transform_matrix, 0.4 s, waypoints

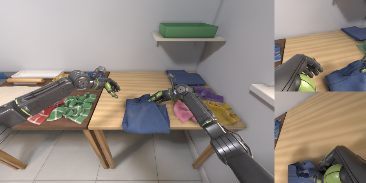R 631 -82 840, -16 88 -45, 87 -9 -49, 0, tips 15 35 126, 23 51 126, 1 49 127, -13 47 122, -27 49 110. L 596 117 930, -1 -58 -82, -100 1 1, 50, tips 15 -14 124, 21 -79 125, 4 -79 125, -13 -80 121, -27 -82 110. Base. Head 0 38. Camera 110 0 1318, 79 0 -62, 0 -100 0
right matrix: 0.469 0.868 -0.164 0.631 0.469 -0.088 0.879 -0.082 0.748 -0.489 -0.448 0.840; gripper: 0.000; thumb: 0.015 0.035 0.126; index: 0.023 0.051 0.126; middle: 0.001 0.049 0.127; ring: -0.013 0.047 0.122; little: -0.027 0.049 0.110
left matrix: -0.008 -1.000 -0.012 0.596 -0.818 0.013 -0.575 0.117 0.575 0.005 -0.818 0.930; gripper: 0.050; thumb: 0.015 -0.014 0.124; index: 0.021 -0.079 0.125; middle: 0.004 -0.079 0.125; ring: -0.013 -0.080 0.121; little: -0.027 -0.082 0.110
base: 0.000 0.000 0.000
head: -0.001 0.662

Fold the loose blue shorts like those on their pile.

right matrix: 0.668 0.738 -0.094 0.629 0.347 -0.197 0.917 -0.085 0.658 -0.645 -0.388 0.835; thumb: 0.019 0.072 0.109; index: 0.019 0.032 0.117; middle: 0.005 0.039 0.121
left matrix: -0.008 -1.000 -0.012 0.596 -0.818 0.013 -0.576 0.117 0.576 0.005 -0.818 0.930; gripper: 0.049; thumb: 0.015 -0.015 0.124
